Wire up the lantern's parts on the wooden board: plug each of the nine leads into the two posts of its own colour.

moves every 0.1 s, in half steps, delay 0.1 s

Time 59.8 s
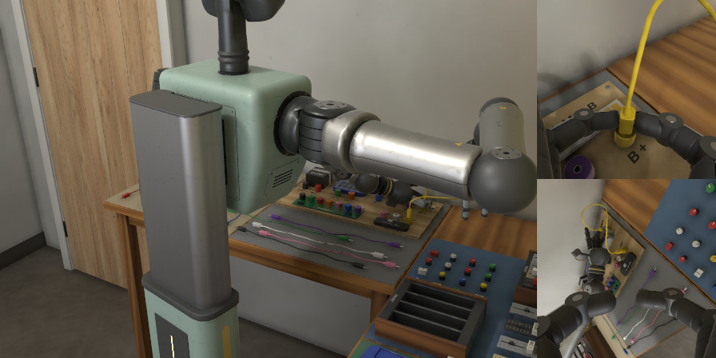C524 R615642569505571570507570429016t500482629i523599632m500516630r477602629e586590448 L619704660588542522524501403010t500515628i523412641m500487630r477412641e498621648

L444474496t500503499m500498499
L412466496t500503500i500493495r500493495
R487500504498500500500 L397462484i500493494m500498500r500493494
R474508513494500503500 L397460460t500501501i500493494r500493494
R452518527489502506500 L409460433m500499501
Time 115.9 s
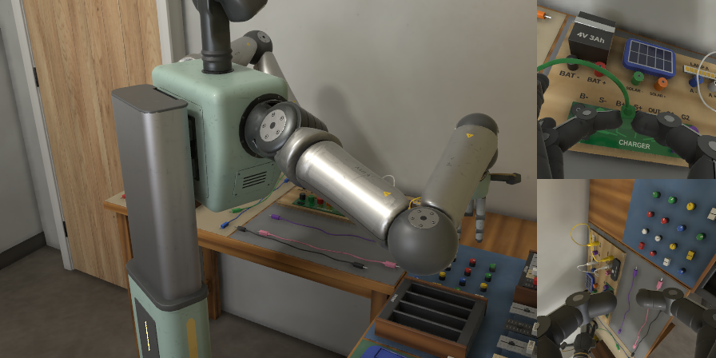C524 R607642543520570568491571430015t500482629i523602629m500516630r477602629e554607433 L530684677545560567587490451006t500513629i523423646m500489631r477423645e490586674

L501552526516504509500e513554492
L501536514e495530505
L499518506t500486491m500523484
Lt500489494i500502500m500518489r500502501
Lt500492496m500513493
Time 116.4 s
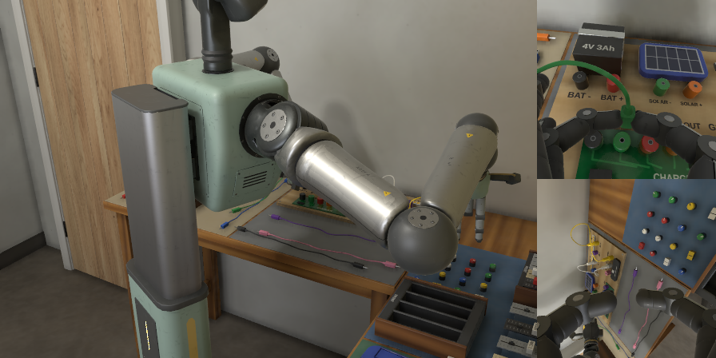C524 R607642543520570568491571430015t500482629i523602629m500516630r477602629e554607433 L531694682544555571585500448006t500513629i523423646m500490631r477423645e492593673

Li500501500r500501501
Li500499500
L495500497t500491495i500498499m500515491r500499500
L488510492502500502500t500490494m500516490e516520487
Re502496502 L485520486505502503500r500499499e544522463
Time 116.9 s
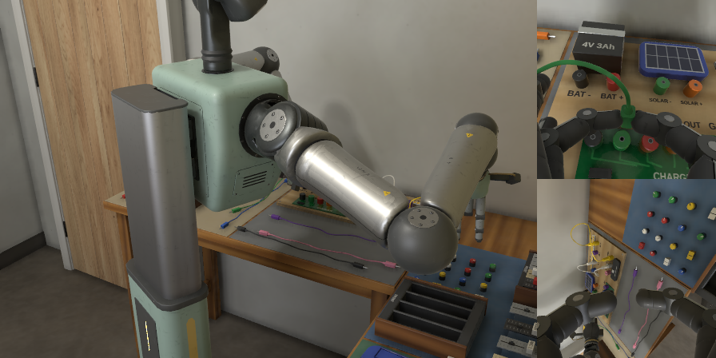C524 R607642543520571568491571430015t500482629i523602629m500516630r477602629e554607433 L530695682543555571585501448006t500513629i523423645m500490631r477423646e493595672

L492520489504502501500e541516466
L497518496
L494528499502498500500
L496528501
L496518499
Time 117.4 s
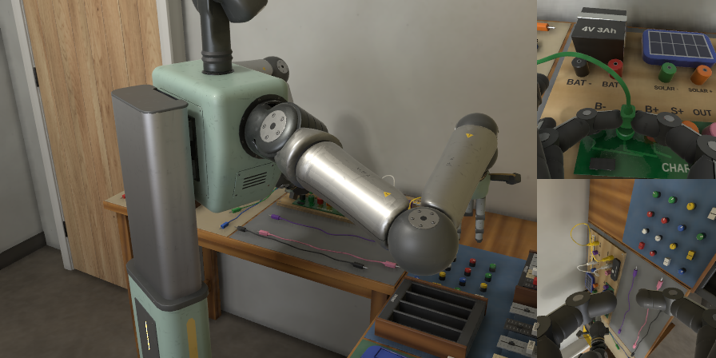C524 R607642543520570568491571430015t500482629i523602629m500516630r477602629e554607433 L529701680543553573585502447006t500513629i523423645m500489631r477423645e499601667

Lt500488493m500520487
Lt500486491m500522484
L498506500t500484490m500525482
Lt500482488m500527479
Lt500480486m500530475
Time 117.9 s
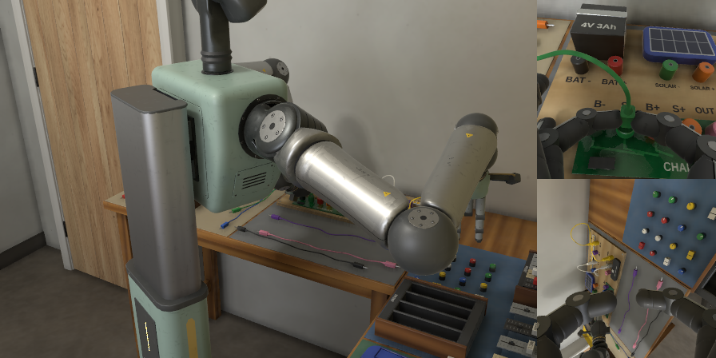C524 R607642543520570568491571430015t500482629i523602629m500516630r477602629e554607433 L529702680543553573585503447006t500513629i523423645m500489631r477423645e499601667

L496504501t500488493m500519488
L498500502t500499499m500503499
L499498504t500501500m500500501e493494507
L501498506m500499500e490494510
L501498506t500501500e493494507
Lt500502500m500499500e499496504
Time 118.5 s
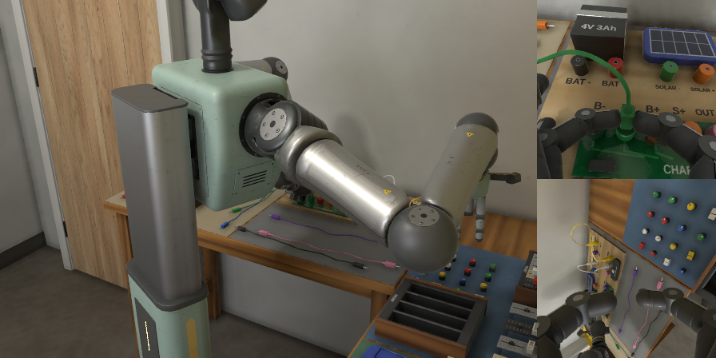C524 R607642543520571568491570430015t500482629i523602629m500516630r477602629e554606433 L530701681543553573585503448009t500514629i523423645m500488631r477423645e497600668

Lt500503500i500497499m500497500r500497499
L498498502t500503500m500497499
hold
Lt500499500i500489494m500499500r500489494
Lt500496500i500477485m500504500r500477485
